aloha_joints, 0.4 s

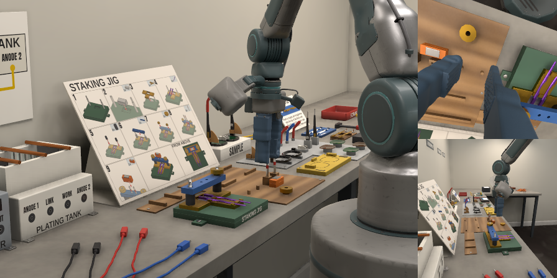R joints 11 27 114 5 41 -41, 503 -81 90, -2 6 -100, -43 90 6, 35. Torso joints 139. Base. Camera -689 866 454, 81 -55 -21, -56 -83 -1
[0.198, 0.468, 1.994, 0.085, 0.711, -0.707, 0.39, 0.139, 0.000, 0.000, 0.000]

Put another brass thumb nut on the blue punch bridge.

[0.236, 0.496, 2.000, 0.002, 0.697, -1.545, 0.39, 0.139, 0.000, 0.000, 0.000]
